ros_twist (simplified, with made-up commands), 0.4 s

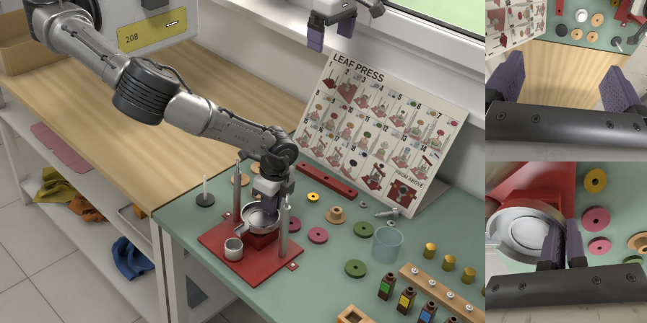R 527 -5 87, -3 -1 -100, -18 98 -1, 7. L 473 215 427, 0 0 -100, 0 -100 0, 94. Base. Camera 1177 -724 994, -56 54 -63, 68 73 2

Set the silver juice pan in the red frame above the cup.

right_twist: {linear: {x: 0.000, y: 0.000, z: -0.010}, angular: {x: 0.00, y: 0.00, z: -0.02}}
right_gripper: {position: 0.000}
left_twist: {linear: {x: 0.000, y: 0.000, z: 0.000}, angular: {x: 0.00, y: 0.00, z: 0.00}}
left_gripper: {position: 0.094}
cmd_vel: {linear: {x: 0.000, y: 0.000}, angular: {z: 0.000}}
